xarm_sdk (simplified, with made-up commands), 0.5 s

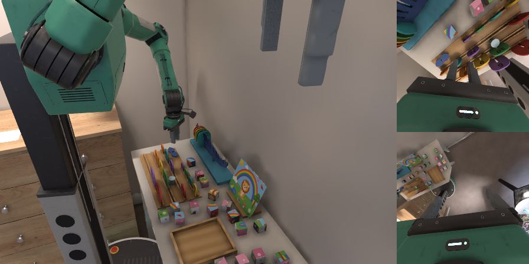R 420 -550 800, 0 0 -100, 0 -100 0, 110. L 293 282 175, -1 0 -100, -55 -84 0, 25. Base. Camera 292 -847 889, 8 85 -52, 99 -11 -2
right.set_servo_cartesian([419.9, -550.2, 800.4, 180.0, 0.1, 0.0])
right.set_gripper_position(850)
left.set_servo_cartesian([292.9, 282.4, 175.0, 179.9, 0.4, -33.3])
left.set_gripper_position(192)
base.move(0.0, 0.0, 0.0)

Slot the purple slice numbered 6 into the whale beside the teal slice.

right.set_servo_cartesian([420.1, -550.3, 800.1, 180.1, 0.2, 0.0])
left.set_servo_cartesian([228.7, 225.1, 162.4, 179.8, 0.3, -55.4])
base.move(0.1, -0.1, 0.0)
